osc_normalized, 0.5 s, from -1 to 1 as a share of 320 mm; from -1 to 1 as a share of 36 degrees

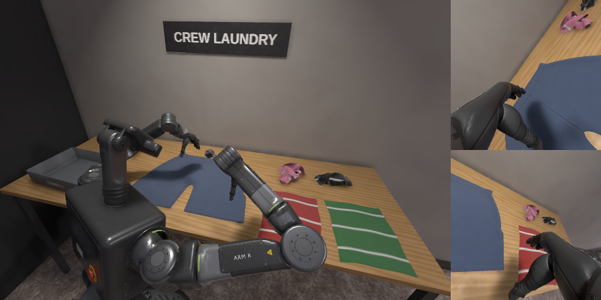R 451 -167 196, 0 0 -100, 100 0 0, 96, tips 15 -12 123, 21 106 124, 4 106 125, -13 107 122, -28 104 102. L 553 257 160, -1 0 -100, -100 0 1, 96, tips 15 12 123, 21 -106 124, 4 -106 125, -13 -107 122, -28 -104 102. Base. Camera -65 -519 733, 66 56 -50, 66 -76 2

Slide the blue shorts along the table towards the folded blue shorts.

[-0.001, -0.001, 0.000, 0.000, 0.000, 0.000, -1.00, 0.000, 0.000, 0.000, 0.000, 0.000, 0.000, 0.000, 0.000, 0.000, 0.000, 0.000, 0.000, 0.000, 0.000, 0.000, -0.001, -0.001, 0.001, 0.000, 0.000, 0.000, -1.00, 0.000, 0.000, 0.000, 0.000, 0.000, 0.000, 0.000, 0.000, 0.000, 0.000, 0.000, 0.000, 0.000, 0.000, 0.000, 0.063, 0.114, -0.178]
